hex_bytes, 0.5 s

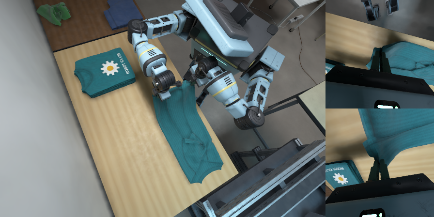R 74 798 356, -4 100 9, 45 10 -89, 6. L 276 802 449, -4 100 8, 47 9 -88, 5. Base. Camera 1005, 11 94 33, 99 -12 0

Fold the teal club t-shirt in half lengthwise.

800800800800800800F0A800800800800800800FFF907A25800
